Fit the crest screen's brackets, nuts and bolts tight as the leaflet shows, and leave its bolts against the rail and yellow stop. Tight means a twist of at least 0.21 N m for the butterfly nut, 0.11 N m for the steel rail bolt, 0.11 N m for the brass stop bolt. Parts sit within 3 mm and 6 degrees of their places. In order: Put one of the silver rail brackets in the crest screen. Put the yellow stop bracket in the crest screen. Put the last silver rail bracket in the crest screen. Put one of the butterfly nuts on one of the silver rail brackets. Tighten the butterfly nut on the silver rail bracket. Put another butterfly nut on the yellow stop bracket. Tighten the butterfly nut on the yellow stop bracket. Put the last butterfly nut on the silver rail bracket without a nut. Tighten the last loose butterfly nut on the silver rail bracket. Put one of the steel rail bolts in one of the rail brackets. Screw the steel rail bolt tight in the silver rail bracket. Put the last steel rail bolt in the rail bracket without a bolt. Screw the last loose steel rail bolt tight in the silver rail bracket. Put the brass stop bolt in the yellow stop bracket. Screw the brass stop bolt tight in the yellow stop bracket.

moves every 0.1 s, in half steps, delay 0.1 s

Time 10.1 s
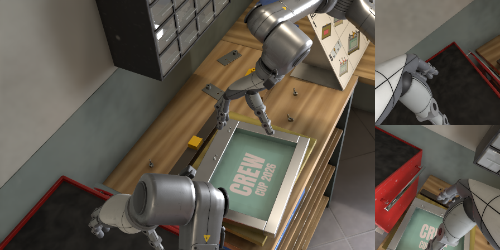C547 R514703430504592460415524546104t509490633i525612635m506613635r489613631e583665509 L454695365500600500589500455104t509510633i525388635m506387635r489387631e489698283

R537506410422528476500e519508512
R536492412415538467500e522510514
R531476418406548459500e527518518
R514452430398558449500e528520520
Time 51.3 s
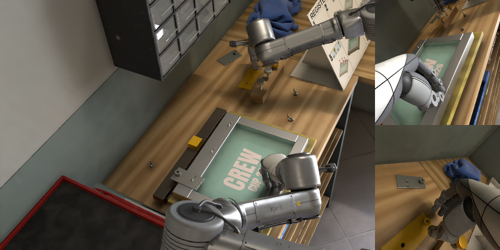C547 R532768572500600500511500599029t515528634i526573635m507573635r489544571e614697523 L535761434500600501536501407000t518455632i524444634m506442634r489439631e484679351

Lt499500500i500499500m500499500
Lt500499500
hold
Lt500496499i500502500m500501500
Lt500491497i499505499m500502500
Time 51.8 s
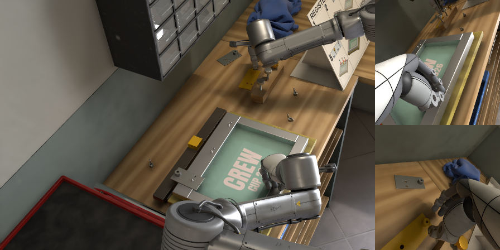C547 R532768572500600500510500599029t515528634i526573635m507573635r489544571e614698523 L535761434500600501536501407000t518454632i524443634m506442634r489439631e484679351

R497498497 Lt500490497
Lt500492497i499504499
Lt500495498i500502499m500499500
Lt500498499i500501500
Lt499500500i500499500m500498500
R499502499t500501500i500499500m500499500 Lm500498501
R497506497t500507499i499496499m500496499r500500499 Lt500497499i500501500m500499500
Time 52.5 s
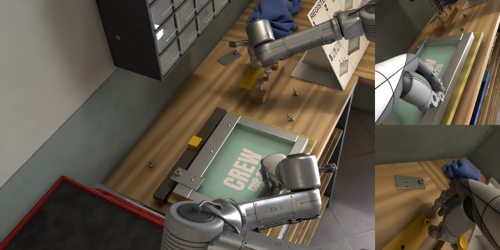C547 R531768572500600500510500599029t515528634i526573635m507573635r489544571e614698523 L535761434500600501536501407000t518454632i524444634m506442634r489439631e484679351

R497512497t500501500i500499500m500499500r500500501 Lt500494498i500503499m500501500
R494518497 Lt500490497i499505499m500502500
R494522497500502500500r500500501 Lt500490497
R496522499 Lt500490497
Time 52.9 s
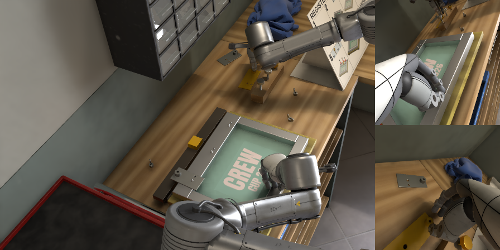C547 R530770572500600500510500599025t515531634i526572635m507571635r489544571e613699523 L535761434500600501536501407000t518454632i524444634m506443634r489439631e484679351

R499518499500500500500 Lt500494498i500502499m500499500
R501512499 Lt500497499i500501500
R501506499 Lt499499500i500499500m500498501
Lt499501501m500498501
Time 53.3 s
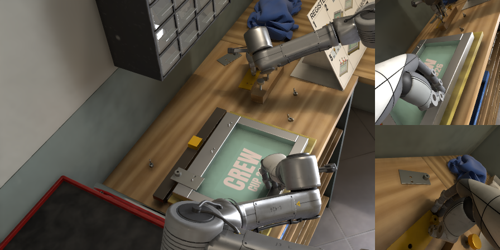C547 R530775572500600500511500599026t515529634i526572635m507572635r489544572e612702523 L535761434500600501536501407000t518454632i524444634m506442634r489439631e484679351

Lt499502501i500498501
Lt499503501m500498501
Lt499504501i500498501
Rt500503500i500497500m500496500 Lt499504501
Rt501504500i500495500m500495500
Rt501504500i500495500m500495500 Lt499501501i500498501
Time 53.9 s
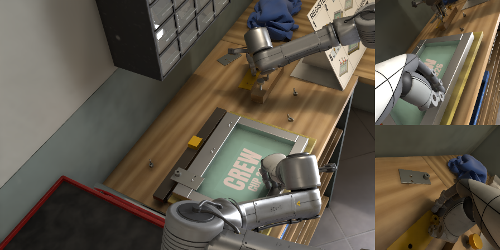C547 R530775572500600500511500599025t515530634i526571635m507571635r489544572e612702523 L535761434500600501536501407000t518454632i524444634m506442634r489439631e484679351

Rt501504500i500495500m500495500 Lt500498499i500500501m500499500
Ri500495500m500495500 Lt500497499i500501500
Rt500503501i500495500m500495500 Lt500498499
Rt500503501i500496500m500496500 Lt500497500i500499500
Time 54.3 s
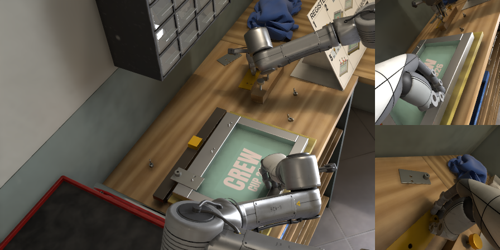C547 R530775572500600500511500599013t516535634i526564636m507564636r489544572e612702523 L535761434500600501536501407000t518455632i524444634m506441634r489439631e484679351

Rt500502500m500500499 Lt500495499i500501500m500501500
Rt501510496i499495498m500495497r500500498 Lt500493498i500502499
R500498497t502520492i498491496m499490495r500500497 Lt500494498
R499494499t502521492i498490496m499488495r500500497 Lt500496499i500501500
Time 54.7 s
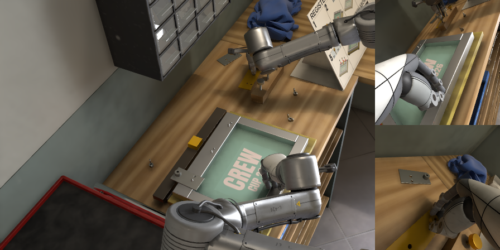C547 R530775572500600500511500599010t516536635i526562636m507563635r489544571e612702523 L535761434500600501536501407000t518454632i524444634m506442634r489439631e484679351

R499486499t501517494i498491497m499491496r500500497 Lt499498499i500501500m500499500
R500480500t501518494m500491496r500500497 Lt499499500m500499501
R501476499t501518494r500500497 Lt499500500i500499500
R500470497t501518493r500500497 Lt499499500i500500501
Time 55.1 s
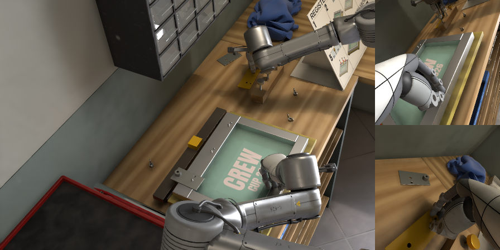C547 R530772572500600500511500599008t516537634i526561635m506561635r489544567e612700523 L535761434500600501536501407000t518454632i524444634m506442634r489439631e484679351

R500468497t502521492i498490496m500490496r500501497 Lt500498499
R499474499t502524491i497488496m499489495r500501497 Lt500497499i500501500
R500482500t502526489i497487495m499487494r500501497 Lt500498499
R501488499t502526489 Lt499499500i500498500
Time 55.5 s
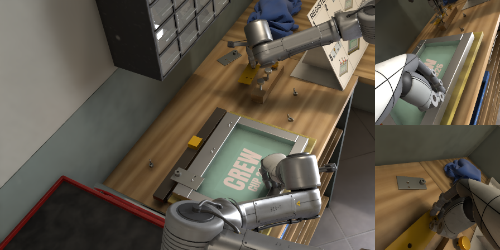C547 R530767572500600500511500599007t517538634i526561636m506561635r489545563e613698523 L535761434500600501536501407000t518455632i524444634m506443634r489439631e484679351

Rt502525489r500501498
Rt502525490 Lt500496499i500501500
Rt502524490r500502499 Lt500493498i499503499m500501500
Rt501523490m500488494 Lt500492497i499504499
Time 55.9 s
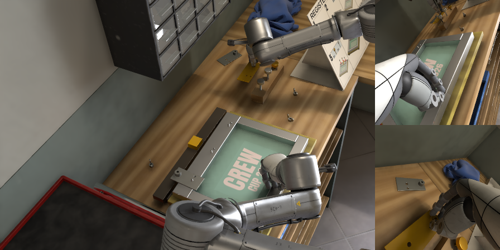C547 R530766572500600500511500599007t517538634i526561636m506561635r489546561e613698523 L535761434500600501536501407000t518454632i524444634m506442634r489439631e484679351

R495490493500498500500t501522491i497488495m500489495e496492499 Lt500492498
R492480485500494500500t501521492e497484500 Lt500493498i500503499
R484462470500486500500t501521492 Lt500494498i500502499
R475446453497476500500t501522492 Lt500497499i500501500m500499500
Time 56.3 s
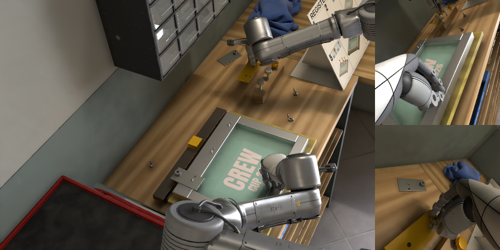C547 R529764570500600500507500600007t517538634i525561635m506561635r489547560e614695523 L535761434500600501536501407000t518454632i524443634m506443634r489439631e484679351

R464438438497470500500t501522491 Lt499499500i500500501m500498501
R458440427500466500500t501522491m500490495 Lt499500501
R454448419500464500500t501522491 Lt499500500
R451454413497462500500t501523491m500489495e489480498 Lt499501500i500498500
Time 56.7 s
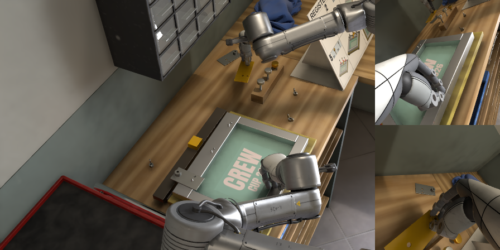C547 R522753559500600500488500599007t516538634i525561635m506561635r489547560e615691524 L535761434500600501536501407000t518454633i524444634m506442634r489439631e484679351

R450462412497462500500t501525490i498487495m500489494e481486497 Lt499502501m500498501
R448470411499462499500t501525490e477488496 Lt499503501i500497501
R448476408500462500500t501525490 Lt499500501i500499501m500499501
R447482407499462501500t501524490i496488495 Lt500497499i500502500m501500500
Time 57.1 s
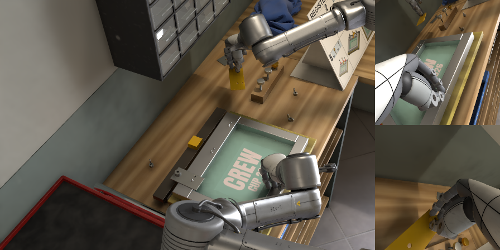C547 R512745540500600500461500592007t517538634i527561635m507561635r489547560e611687523 L535761434500600501536501407000t518454632i524443634m506442634r489439631e484679351

R447486407497460500500t500524490 Lt500497499
R447492407497460500500t500523491 Lt499499499i500501500m500499500
R447498407499460501500t501524491e458506490 Lt499500500i500499500
R447502407500460500500t501525490e456504490 Lt499501501
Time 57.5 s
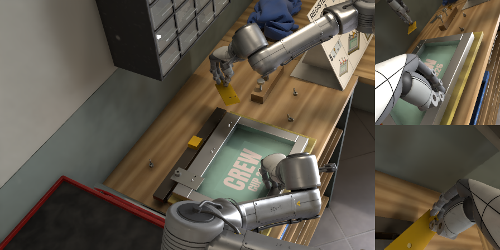C547 R499742518500600500433500574008t516538634i525561635m507561635r489547560e602688521 L535761434500600501536501407000t518455632i524444634m507442634r489439631e484679351

R449506407500458500500t501525490e455508487 Lt500498500i500500501
R449512407499458501500t501524490e454518486 Lt500494498i500503499m500501500
R448518411499458501500t500524490e451518483 Lt500493498m500502500
R450524412499458501500t500524491 Lt500495498i500502499m500501500
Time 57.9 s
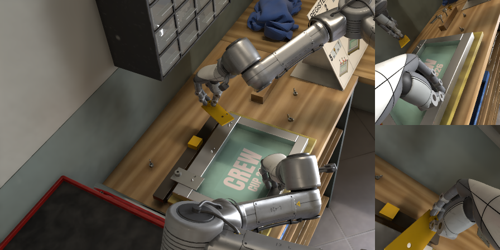C547 R488744498500600500413500550008t516538634i525561635m507561635r489547560e592690517 L535761434500600501536501407000t518454632i524444634m506442634r489439631e484679352

R454530416499458501500t500524490 Lt500496499i500501500
R459534426499460501500t500524490 Lt499498499m500499500
R467534441499466501500t500524491 Lt499499500i500500501
R478526459499476501500t500524490 Lt499500500
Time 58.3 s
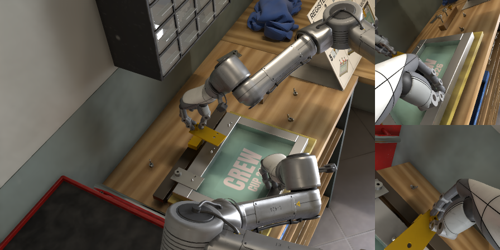C547 R478751481500600500402500521008t517538634i525561635m507562635r489547560e583696513 L535761434500600501536501407000t518454632i525443634m506443634r489439631e484679352

R487516478499486501500t500524490 Lt499498500
R495506490t500524490 Lt500498500i500499500
Rt500524490 Lt499499500m500499501
Rt500524490 Lt499501500
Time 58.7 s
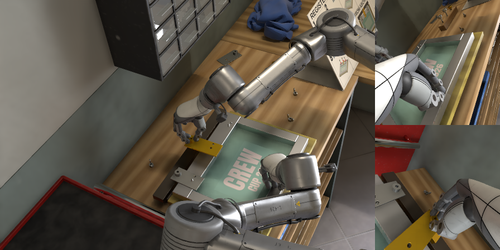C547 R476755476499600500401499512008t517538634i525561635m507562635r489547560e582697512 L535761434500600501536501407000t518454632i524443634m506442634r489439631e484679352

Rt500525490 Lt499502501i500499501
Rt500525490 Lt499501501
Rt500525490 Lt500497499i500501500
R501498501t500524490 Lt500498499
Rt500524490 Lt499500500i500499500
Rt500524490 Lt499501501
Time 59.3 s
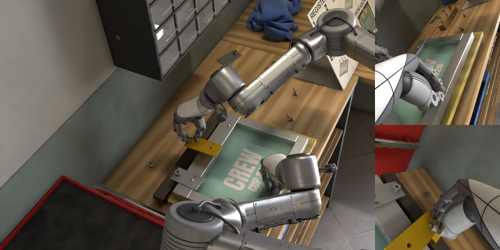C547 R476755477499600500401499513007t517538634i525561635m507562635r489547560e582697512 L535761434500600501536501407000t518454632i524444634m506442634r489439631e484679352

R501498499t500524490 Lt499499500
Rt500524490 Lt500497499i500501500m500500501
Rt500524490 Lt500498499
R499500499500500497500t500524490 Lt500498499
R499502499500502497500t500524490 Lt500498499m500499500
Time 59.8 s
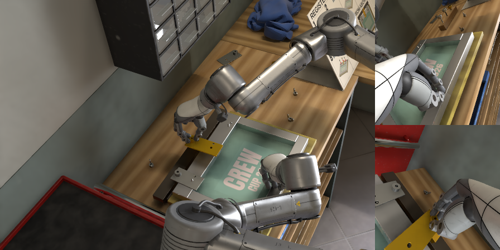C547 R476755477500600500401500513007t517538634i525561635m507562635r489547560e582697512 L535761434500600501536501407000t518454632i524444634m506443634r489439631e484679352

R501502499501504496500t500524490 Lt500497499
R501504499t500524490 Lt500495499i499502500
R499508499501502499500t500524490 Lt500492498i499503499m500501500
R500512500501502499500t500524490 Lt500490497i499504499
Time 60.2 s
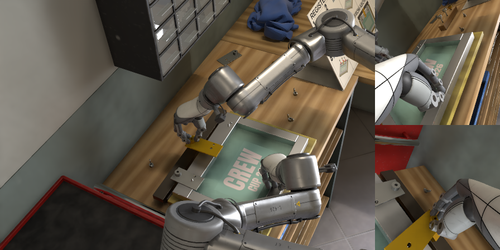C547 R476756477502600501401501515007t517538634i525561635m507562635r489547560e581698512 L535761434500600501536501407000t518454632i524444634m506442634r489439631e484679352

R501512499t499524490 Lt500492497
R501510499t499524490 Lt500495498i500502499m500499500
R501510499t499524490e499500499 Lt500498500i500501500
R500506497t499524490 Lt499500500i500499500
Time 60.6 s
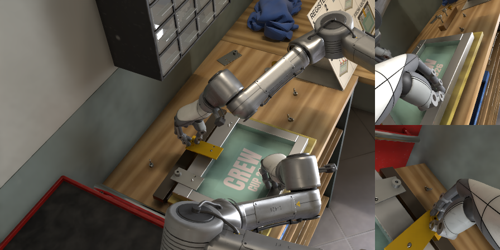C547 R476759477502600501401502515007t517538634i525562635m507562635r489547560e581699511 L535761434500600501536501407000t518454632i524443634m506442634r489439631e484679352

R500502497t499524490 Lt499499500m500499501
Rt499524490i498486494m499488494 Lt499499500
Rt499524490 Lt499498499i500501500
Rt499524490 Lt500495499i499503500m500501500
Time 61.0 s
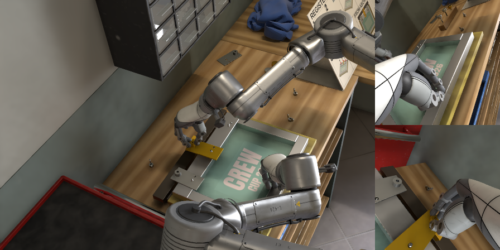C547 R476759477502600501401502515007t517538633i526561635m507562635r489547560e580699511 L535761434500600501536501407000t518453632i524443634m506442634r489439631e484679352

Rt499519493i497491496m499490495 Lt500495499
Rt500506498i498497499m499497499 Lt500494498i499503499
Rt500499500i499500500m500501500 Lt500496498i500501499m500499500
R500500500i500501500 Lt499499500i500501500
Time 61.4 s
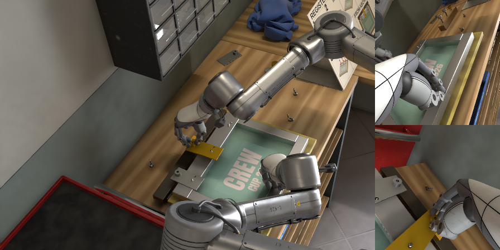C547 R476759477502600501401502515009t516537634i527562635m507563636r489547560e580699511 L535761434500600501536501407000t518454632i524443634m506443634r489439631e484679352

R500498500t500499500m500501500 Lt499501501i500499501m500498501
R500490503500502500500i500501500m500501500 Lt499498499i500501500m500499500
R502482510500504500500t500498500i500503500m500503500 Lt500497499i500501500
R507476531500512500500t499494500i500508500m500508500r500499503 Lt499499500i500500501
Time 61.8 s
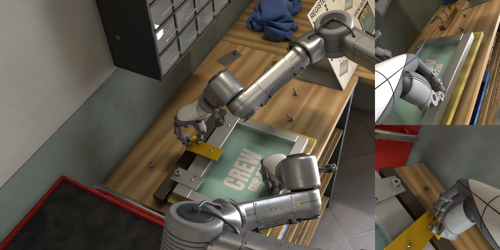C547 R476757478502600501401502517012t516536634i527564636m507564636r489547560e581698512 L535761434500600501536501407000t518454632i524444634m506442634r489439631e484679352

R514474556500520500500t499491500i499509500m500509500r500497507 Lt500497499i500501500
R523480579501526501500t499494500r500497507 Lt500495498i500502499m500501500
R529488596501530501500r500498507 Lt500496499i500501500
R536494604501530501500e541490520 Lt500497499i500501500
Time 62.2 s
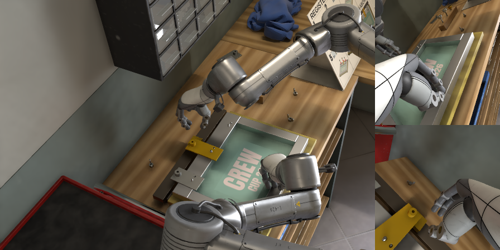C547 R480753494501600501406501534029t515528634i526573636m507573636r489544568e588696516 L535761434500600501536501407000t518454632i524444634m506442634r489439631e484679352

R538500604500528500500r500500503e545492519 Lt500494498i499502499
R540502603500528500500e542498516 Lt500495499i500501500
R541504601501526501500r500500501e538496515 Lt500497499
R544508598501526501500 Lt500497499
